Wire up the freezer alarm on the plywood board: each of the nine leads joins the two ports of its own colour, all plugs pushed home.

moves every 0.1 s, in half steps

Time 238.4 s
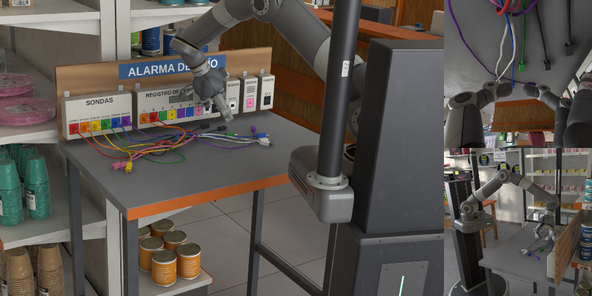C521 R506650714547587517472496596018t500478658i530622659m500519659r470624658e529546634

R507556516500508500500i500504497r500501499
R506550515500506500500i500503497m500502501
R503542510i500501499
R502534503i500501499
R498526501
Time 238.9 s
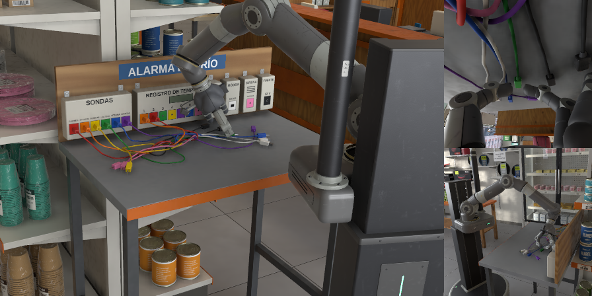C521 R507663717548586515477496597018t500478658i530624657m500520660r470625657e526554639

R500522500
R500514500
R500508500
R498508501
Rt500499501
hold
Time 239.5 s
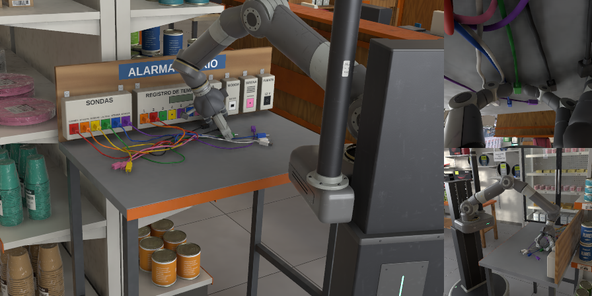C521 R507666717548587516477495597018t500478657i530626656m500520660r470625657e526556640

R500508500497502499500i500498502
hold
hold
Ri500497503
Rt500499502
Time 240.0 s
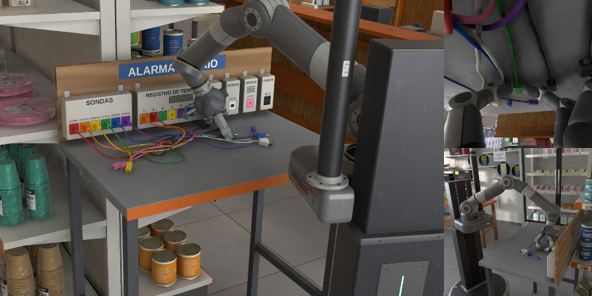C521 R507666717547587515477496597019t500478657i530626656m500520660r470625657e526556640

hold
R500508500499500498500i500496503
hold
hold
hold
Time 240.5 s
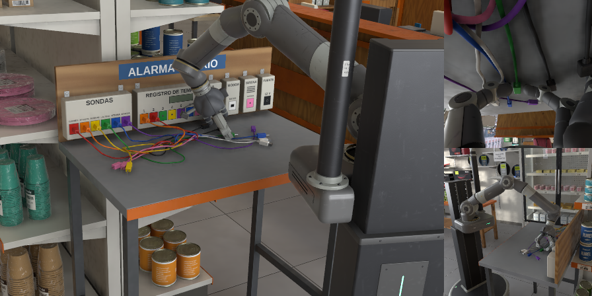C521 R507666717548587515477496597019t500478658i530625656m500520660r470625657e526556640

Ri500496504
hold
Rt500505500i500498502m500495500
R499512498i500499501
Rt500499500m500495500
Rt500498500m500495500
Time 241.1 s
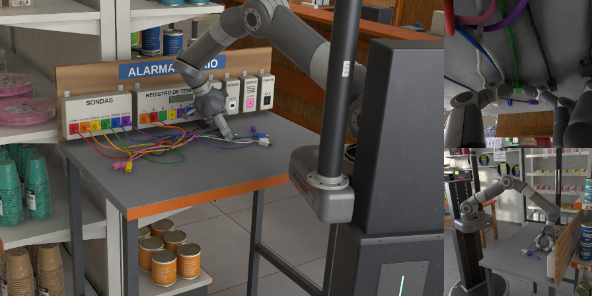C521 R507666717548587515477496597013t500480657i530627655m500516660r470625657e526556640

Rt500507497i500495504m500489494r500497503
Rt500516492i500493506m500477484r500493506
Rt500524487m500468475r500493506
R500510500i500493506r500492506
Ri500499501r500498502
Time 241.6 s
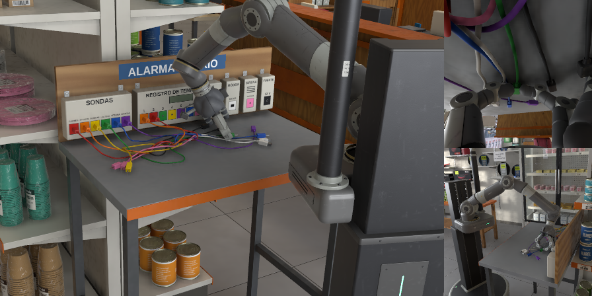C521 R507666717547587515477495597008t500481656i530626656m500513659r470617663e526556640

Ri500501500r500509492
hold
hold
Ri500502497
Ri500504496
hold
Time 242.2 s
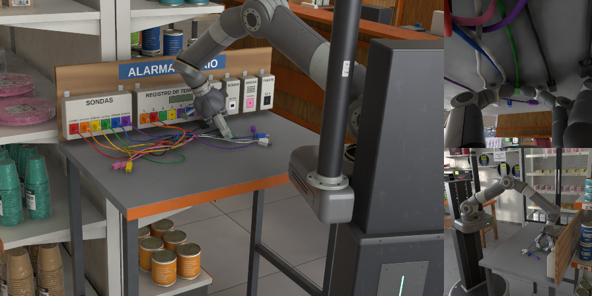C521 R507666717548587515477496597008t500482656i530627654m500513659r470622659e526556640

hold
Ri500498501
Ri500499500
Ri500498502
Ri500494505
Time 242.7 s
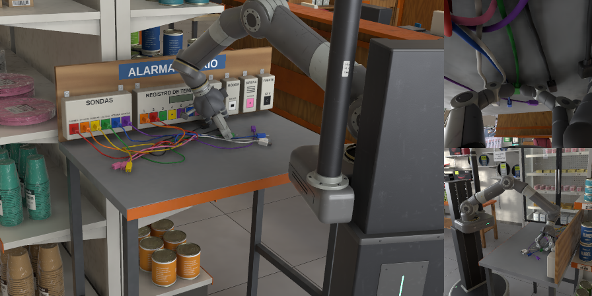C521 R507666717548587515477496597008t500482656i530628653m500513659r470622659e526556640

Ri500492507
Ri500490509
R500506500
R500500500
R501484497497498499500
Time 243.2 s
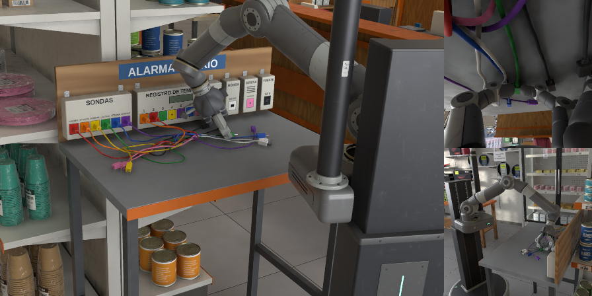C521 R506666718547587515477495597008t500482657i530623658m500513660r470622659e526555640

R500462493499494498500
R494440482503480501500i500505495
R485426471505464504500i500507494
R478426462508448505500e533406422
R469434456510432508500e545404415
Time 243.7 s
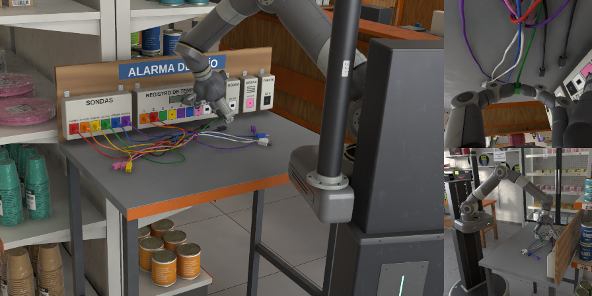C521 R502648711536587534446490583008t500482657i530626656m500513660r470622659e532538628

R458448457509424511500
R452462463507420512500
R446480472506416515500
R440494477503416517500
R448504482500426516500
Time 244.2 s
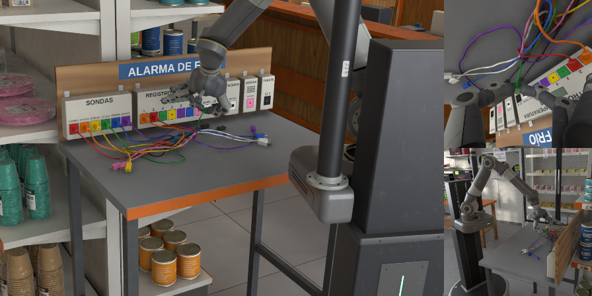C521 R487641702488586550405476520008t500482657i530626656m500513660r470622659e549520615

R460508491498442513500
R467510492497454511500
R468510493497458511500e537504543
R472514496496460509500e539510554
R473516497495462508500e545518568
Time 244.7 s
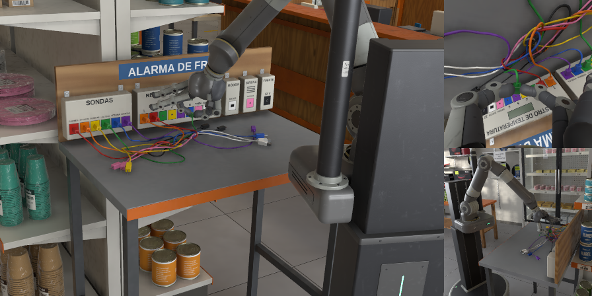C521 R477645699462585537408468478008t500482657i530626656m500513660r470622659e560520625

R474518499495464508500e553526578
R473518497495464508500e556534583
R473524502495468508500e551544586
R475530508495472508500e543552584
R482528509496482505500
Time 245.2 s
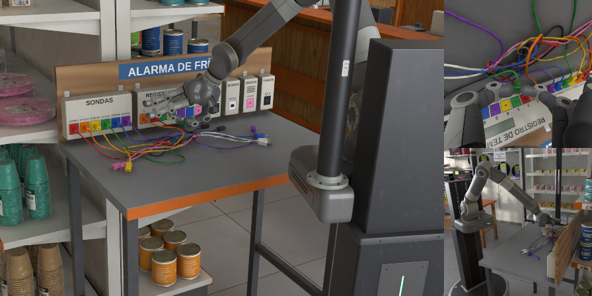C521 R469651698448583520421462452008t500482657i530626656m500513660r470622659e571529646

R491520508
R496512505499500503500
hold
hold
hold
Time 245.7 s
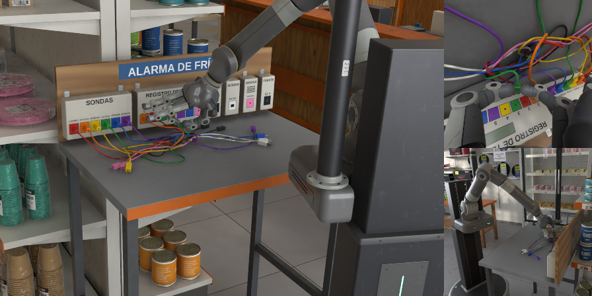C521 R468653699447583519421461452008t500482657i530626656m500513660r470622659e572533650

R490500515501500502500
R480502533504500502500
R473504544507500503500
R469502546508500505500
R473502544506500506500
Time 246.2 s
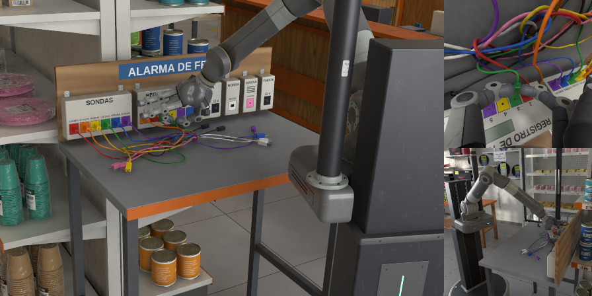C521 R462654709445580523423461450008t500482657i530626656m500513660r470622659e569538654

R479500538
R483500526503500501500
R487500517
R492500514
R495498515
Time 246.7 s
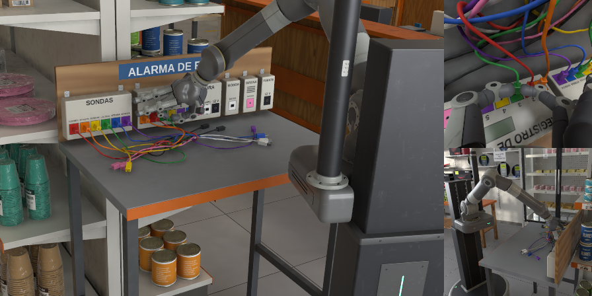C521 R458654716444580524423461449008t500482657i530626656m500513660r470622659e567543658

R494500513
R490500515
R487498517
R485498518
R484496521r500507493
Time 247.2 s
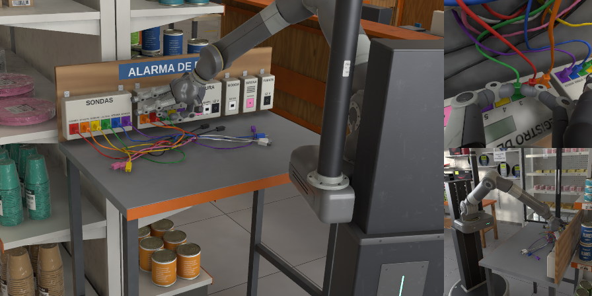C521 R456654719444579523424461448008t500482657i530626656m500513660r470623659e566545660

R483498522
R483496519r500507493
Rr500507493
hold
hold
R483496519
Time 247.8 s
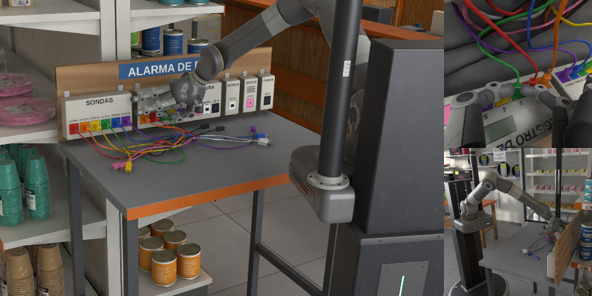C521 R456654719443579523425462447008t500482657i530626656m500514659r470624658e567547661

R481496523
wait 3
Rt500511494m500481489r500502498
R482496520t500499500m500499500r500501500
R483496519t500498500m500501500
R486496515t500497500m500502500r500501499
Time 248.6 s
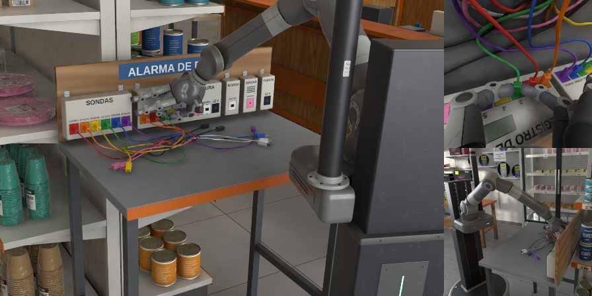C521 R456654720442578523426462445010t500481656i530626656m500515660r470623659e567547661

R489498509t500496500m500503500
R493498504t500494500m500506500
R496494500493512497500t500496501i500499501m500507500r500502498
R501490497493510497500t500499501m500504500r500505495
R507484489496506498500r500507493
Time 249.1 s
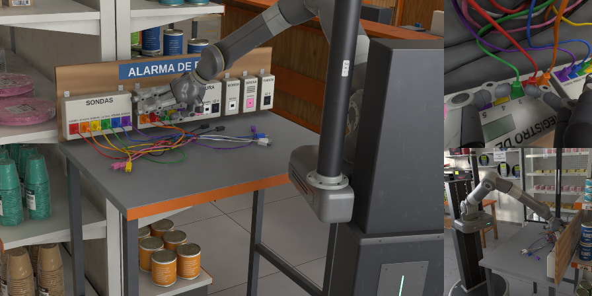C521 R456653719442578523426461445023t500476657i530626656m500522660r470621660e568546661

R514476477
R521464462496506498500r500504496
R522458454498508497500r500502498
R513470455500516496500
R502486460500524496500
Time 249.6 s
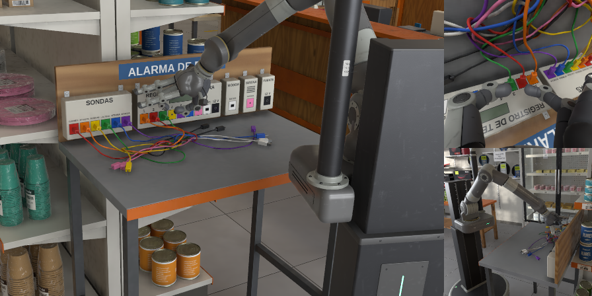C521 R461645710446579527421462452022t500476657i530625656m500522660r470624658e567533649

R495494461500526496500e441460424
R496494463501526495500e443468424
R498494466500526493500e441474424
R496496465499526494500e442480425
R494498466499526494500e447488431
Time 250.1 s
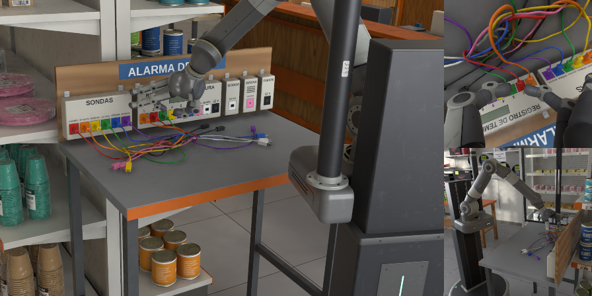C521 R460643700457582539410465473022t500476657i530625657m500522660r470624658e552525628

R495500468501526495500e452494438
R495500468501528495500e458496446
R495500468499528494500e465500456
R491502461498536492500e463506461
R488502444497552490500e452516459
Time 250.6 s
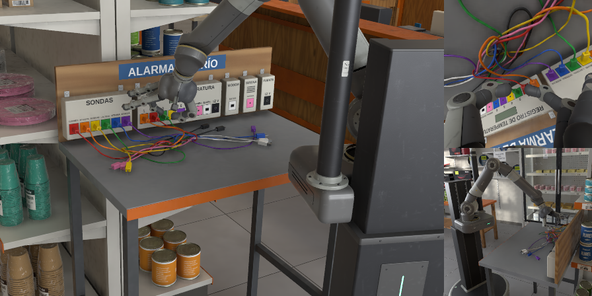C521 R459644690474584547405470500022t500476657i530625657m500522660r470624658e542524615

R481500432496564489500e439526457
R476500433496570489500
R472502437493574488500
R469504440489574490500
R468504442488572491500
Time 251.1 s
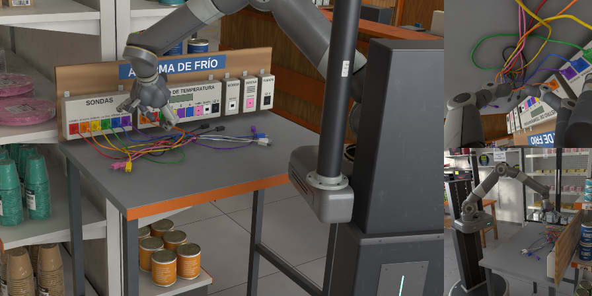C521 R453643673515588546424481562022t500476657i530625657m500522660r470623658e523536606

R468504442489574493500
R466504443487576494500
R464504440485576498500
R466504439484578500500
R466502439485580502500
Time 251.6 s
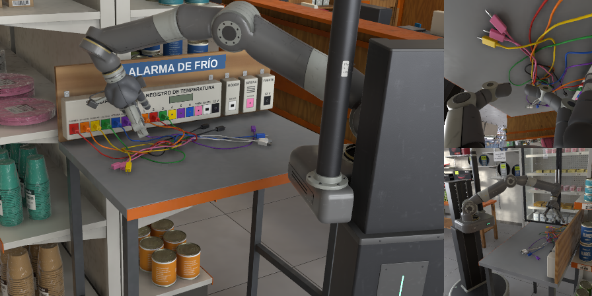C521 R445643655540591513486492599022t500476657i530625657m500522660r470623658e506561609

R464504440483580503500
R463504441482580506500
R459504443485580509500
R450502448487578510500
R438502455488576512500
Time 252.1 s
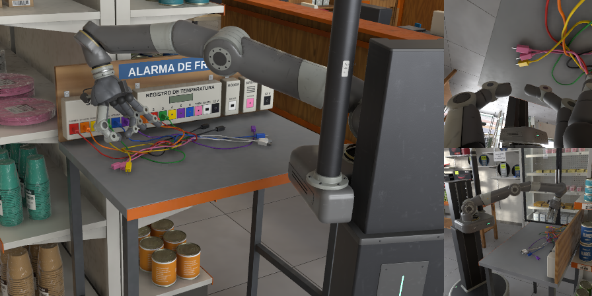C521 R433644638529592473558505581022t500476657i530625657m500522660r470623658e503576616

R426508462489574513500
R416510468492574514500
R420520475497564514500
R442536485497544511500
R466546494498524508500
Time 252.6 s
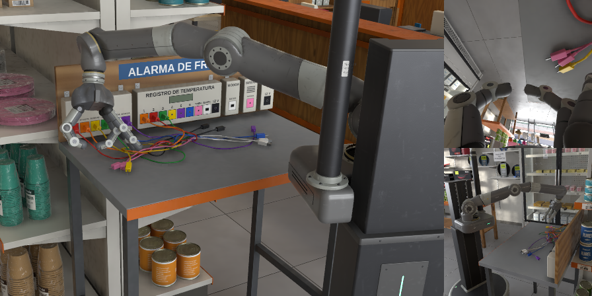C521 R413649628500592460593515534022t500476657i530625657m500522660r470623658e503575617

R485546502499510505500
R495536503
R500524500
R500514493
R503506482
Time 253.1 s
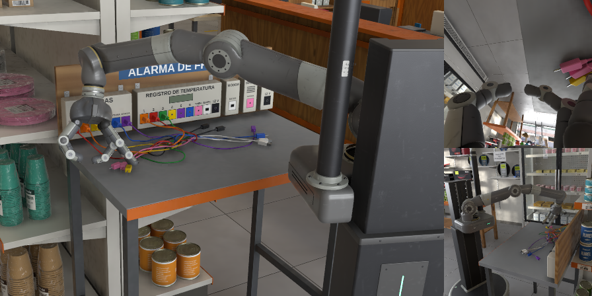C521 R411658628496591460594517530022t500476657i530626655m500522660r470623658e503577617

R506504471i500498502
R508502463
R509500460i500497503
R510496462i500498502
R510488471
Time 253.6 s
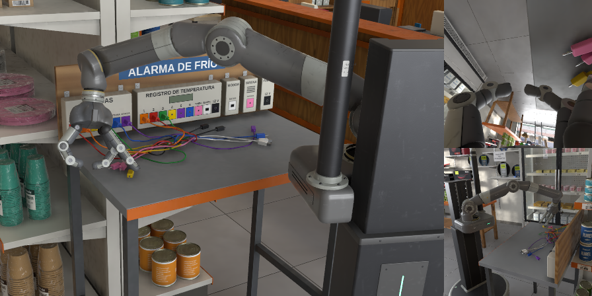C521 R413658618497592460594517530022t500476657i530627655m500522660r470623658e504567611

R506472483
R508458498i500496503
R520448514498502497500i500498502
R540454532496506489500
R562470549494508482500i500501499
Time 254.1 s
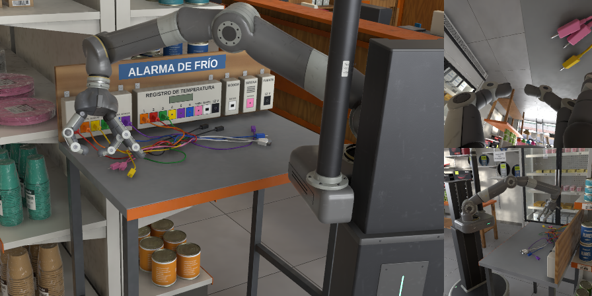C521 R419647619498591459595514527022t500476657i530625657m500522660r470623658e508559611

R576486562492508479500
R581494566491510477500
R574500558492510479500i500503497
R556502543494506485500
R534502526496502489500
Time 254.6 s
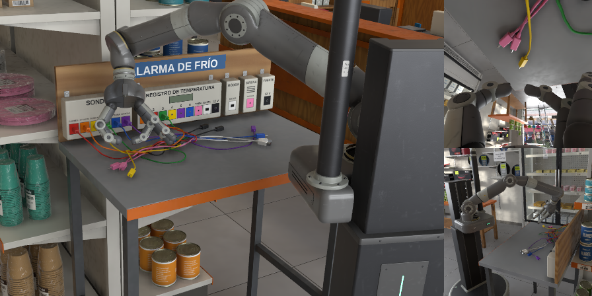C521 R438645634510587452598499518022t500476657i530622659m500522660r470623658e512556619

R514500512
hold
R502500499500500500500
hold
hold
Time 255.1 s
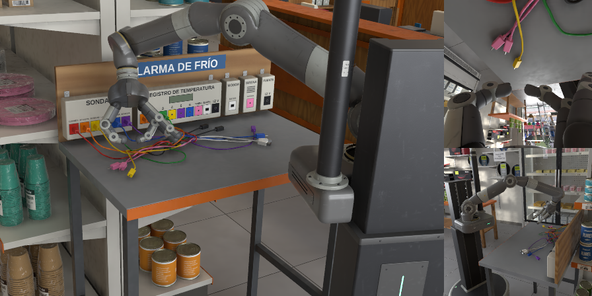C521 R440645636512587451598497518022t500476657i530622659m500522660r470623658e512557620

R501512497500504500500
R502524496500508500500
R505540492500514500500
R506552490500520500500
R506556490500520500500
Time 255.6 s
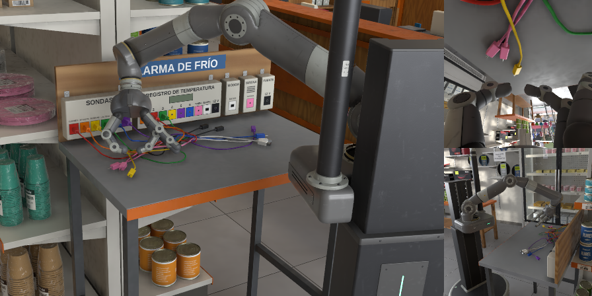C521 R441654634507586450600496508022t500476657i530622659m500522660r470623658e512556619

R503550493501516502500
R502542496501510502500
R502532499
R502526499
R503520501
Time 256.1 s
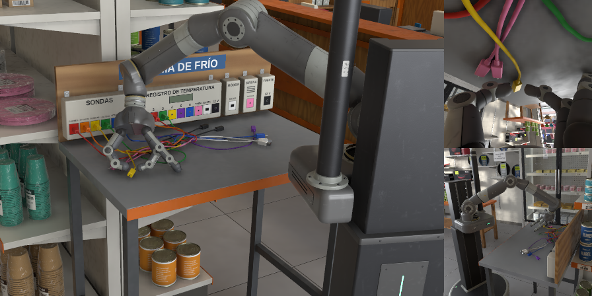C521 R441665633503586450600497500022t500476657i530623659m500522660r470623658e511558619

R503512501i500502498
R503512501i500502498
Ri500504496
Ri500502498
hold
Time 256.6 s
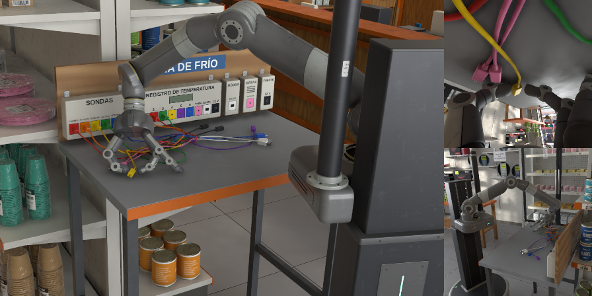C521 R441667633504587451600495500022t500476657i530626656m500522660r470623658e510559619

Rt500500501i500501498
hold
Rt500504500i500499501m500496500r500501499
Rt500505500
Rm500496500
